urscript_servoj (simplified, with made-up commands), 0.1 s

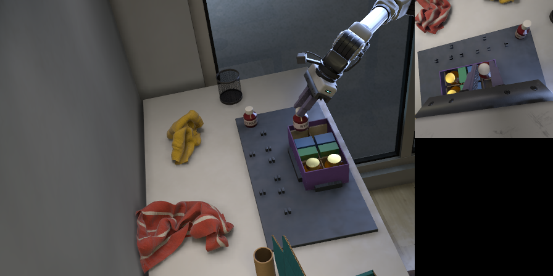R joints 96 100 -79 122 -104 68 51, 699 -260 165, 58 -19 -79, -31 -95 0, 25. Torso joints 562. Base. Camera 1277 730 1094, -21 -73 -65, -90 41 -16
servoj([1.6752, 1.7406, -1.3784, 2.1358, -1.8114, 1.1943, 0.8816])
rq_move(197)
set_torso([0.562])
set_base([0.000, 0.000, 0.0000])

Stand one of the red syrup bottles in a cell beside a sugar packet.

servoj([1.6751, 1.7343, -1.3889, 2.1396, -1.8240, 1.1898, 0.8859])
rq_move(206)
